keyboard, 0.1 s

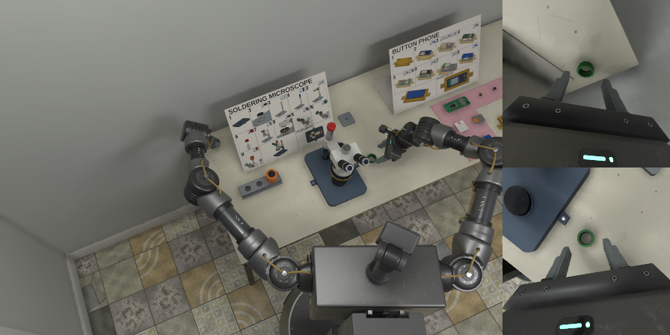R 418 1640 835, -39 91 11, 27 0 96, 60. L -262 1641 913, 21 92 34, -86 1 50, 60. Base. Camera 1704, -5 90 43, 100 6 0

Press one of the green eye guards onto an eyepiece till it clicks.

L> d2 f8 w3
